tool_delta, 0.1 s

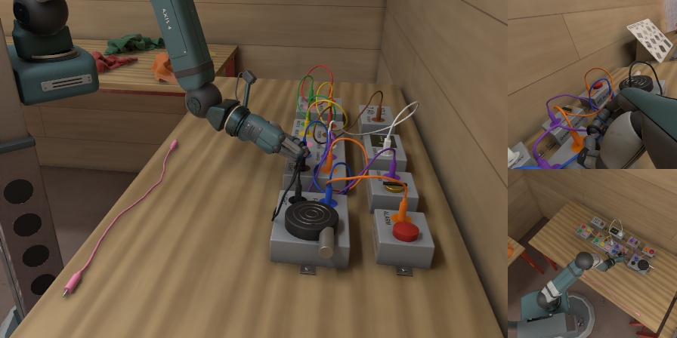R 108 397 842, 86 47 20, 22 0 -97, 0, tips 18 35 107, 19 56 108, 6 44 75. Base. Camera 481, 0 46 89, 100 0 0

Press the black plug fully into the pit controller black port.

R500500500500500500499t500503500i501495500m500499500 B500500500
